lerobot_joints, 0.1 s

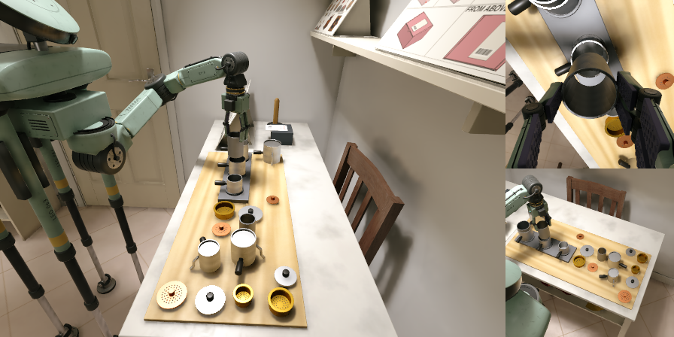R joints -86 109 67 100 -114 -108 87, 608 236 206, 0 -1 -100, 95 -32 0, 58. Torso joints 556. Base. Camera 809 -613 584, -13 85 -52, 99 17 3
{"j1.pos": -85.8, "j2.pos": 109.0, "j3.pos": 66.8, "j4.pos": 99.5, "j5.pos": -114.5, "j6.pos": -108.3, "j7.pos": 86.9, "grip.pos": 49, "t1.pos": 556.3, "forward.pos": 0.0, "left.pos": 0.0, "turn_left.pos": 0.0}

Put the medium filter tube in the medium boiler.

{"j1.pos": -86.3, "j2.pos": 107.4, "j3.pos": 68.2, "j4.pos": 100.2, "j5.pos": -112.1, "j6.pos": -107.2, "j7.pos": 87.9, "grip.pos": 41, "t1.pos": 555.9, "forward.pos": 0.0, "left.pos": -0.1, "turn_left.pos": 0.0}
